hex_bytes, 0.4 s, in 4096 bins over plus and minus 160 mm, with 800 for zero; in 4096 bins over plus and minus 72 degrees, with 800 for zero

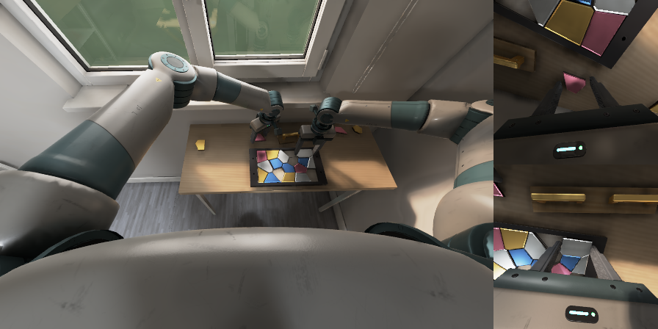R 277 664 418, 0 100 1, 100 0 2, 75. L 61 678 517, -12 98 17, -82 0 -58, 70. Base. Camera 699, 0 88 47, 100 0 0

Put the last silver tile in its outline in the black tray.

80180180D8017FC8005608038098097FB801800C3C800800800
